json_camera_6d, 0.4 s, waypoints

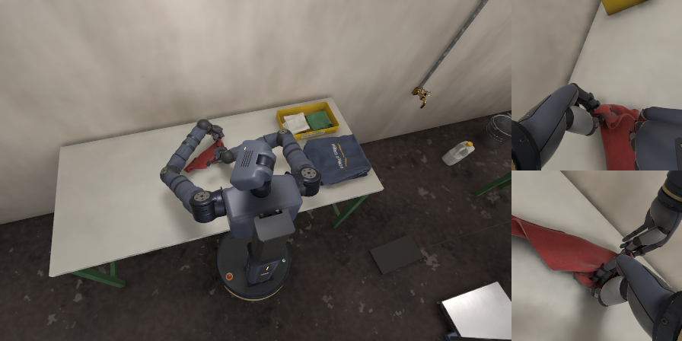R -219 -60 1588, -7 46 89, -44 -81 38, 3, tips 16 41 122, 21 59 125, 4 60 124, -13 57 122, -28 59 109. L -232 -182 1606, -11 60 80, -47 68 -57, 2, tips 17 -40 123, 21 -59 126, 4 -56 124, -12 -53 121, -27 -55 109. Base. Camera 2170, 5 -50 -87
{"right": {"position": [-0.219, -0.060, 1.588], "rotation": [-0.894, 0.365, -0.261, -0.443, -0.811, 0.383], "gripper": 0.003, "thumb": [0.016, 0.041, 0.122], "index": [0.021, 0.059, 0.125], "middle": [0.004, 0.060, 0.124], "ring": [-0.013, 0.057, 0.122], "little": [-0.028, 0.059, 0.109]}, "left": {"position": [-0.232, -0.182, 1.606], "rotation": [0.878, 0.433, -0.205, -0.467, 0.676, -0.570], "gripper": 0.002, "thumb": [0.017, -0.040, 0.123], "index": [0.021, -0.059, 0.126], "middle": [0.004, -0.056, 0.124], "ring": [-0.012, -0.053, 0.121], "little": [-0.027, -0.055, 0.109]}, "base": [0.000, 0.000, 0.000]}

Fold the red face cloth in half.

{"right": {"position": [-0.217, -0.060, 1.586], "rotation": [-0.894, 0.363, -0.264, -0.443, -0.806, 0.393], "gripper": 0.000, "thumb": [0.017, 0.051, 0.118], "index": [0.020, 0.052, 0.123], "middle": [0.004, 0.058, 0.124], "ring": [-0.013, 0.056, 0.122], "little": [-0.028, 0.057, 0.109]}, "left": {"position": [-0.233, -0.182, 1.607], "rotation": [0.878, 0.431, -0.209, -0.468, 0.680, -0.564], "gripper": 0.000, "thumb": [0.017, -0.052, 0.118], "index": [0.021, -0.050, 0.122], "middle": [0.004, -0.055, 0.123], "ring": [-0.012, -0.053, 0.121], "little": [-0.027, -0.055, 0.109]}, "base": [0.000, 0.000, 0.001]}
